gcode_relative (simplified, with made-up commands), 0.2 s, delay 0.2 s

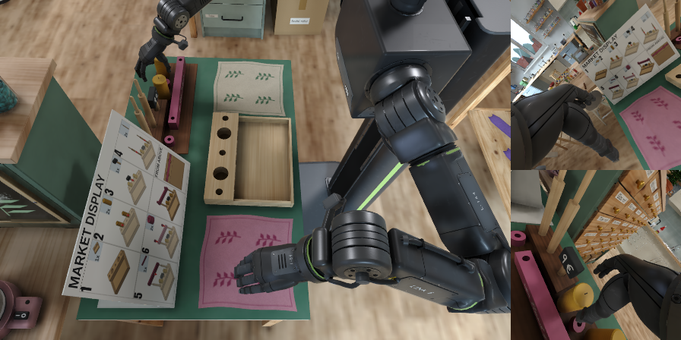R 636 -210 882, 0 0 -100, 92 39 0, 68, tips 12 -1 105, 20 79 106, 5 80 105, -8 34 56, -18 33 50. L 343 453 1085, 0 0 -100, -100 0 0, 81, tips 13 10 103, 18 -89 104, 3 -90 105, -11 -90 102, -24 -88 86. Base. Camera 397 559 1644, -6 -47 -88, -100 6 4

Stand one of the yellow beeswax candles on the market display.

T1 G91 G1 X-0.7 Y2.0 Z-14.8 A0.0 B0.0 C0.0 S59.2
T1 M100 (thumb) 0.0 1.0 0.0
T1 M100 (index) 0.0 -2.0 0.0
T1 M100 (middle) 0.0 -2.0 0.0
